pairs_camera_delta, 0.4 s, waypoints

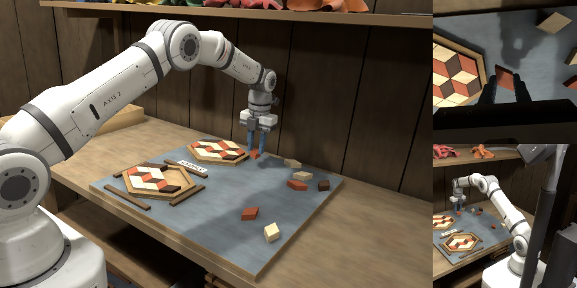R 128 15 1087, -4 92 38, 80 25 -54, 29. Base. Camera 495, 4 -93 -37

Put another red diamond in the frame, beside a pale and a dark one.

position x=-153 y=+12 z=-51 rotation rx=-0.4 ry=+0.4 rz=+0.2 grip=-29 | base forward=+0 left=+0 turn_left=+0.0
